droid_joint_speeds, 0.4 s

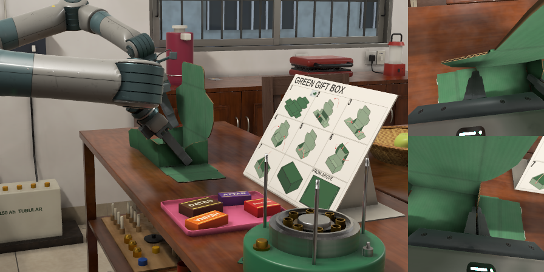R joints 87 30 -100 117 43 -80 93, 663 -90 20, 62 2 -78, 3 -100 0, 3. L joints 109 31 -115 103 82 -60 78, 693 134 82, 38 -9 -92, 3 -99 11, 0. Torso joints 552. Camera 175 -1673 439, 32 93 -21, 95 -32 0

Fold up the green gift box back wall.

[-0.01, 0.00, -0.01, 0.00, -0.02, 0.00, 0.01, 1.00, 0.09, 0.10, 0.05, 0.13, 0.19, -0.07, -0.05, 1.00, 0.008]
